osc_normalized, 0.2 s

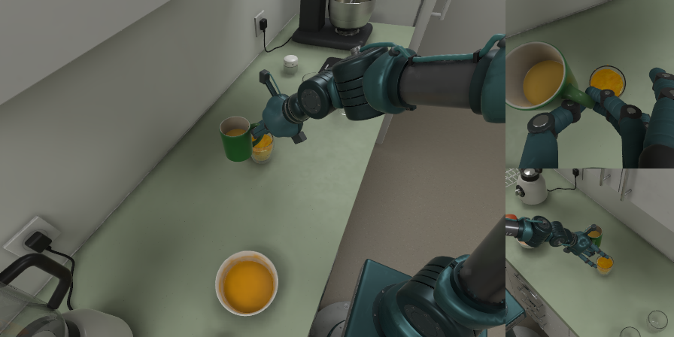R 498 -199 182, 66 -19 -73, -33 -94 -6, 0, tips 0 -10 143, 35 78 145, 12 2 145, -12 11 146, -35 78 145. Camera 229 263 666, 36 -53 -77, -88 -47 -10

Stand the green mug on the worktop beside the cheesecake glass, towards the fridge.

[-0.060, -0.276, 0.000, -0.006, 0.007, -0.232, 1.00, 0.000, 0.000, 0.000, 0.000, 0.000, 0.000, 0.000, 0.000, 0.000, 0.000, 0.000, 0.000, 0.000, 0.000, 0.000]
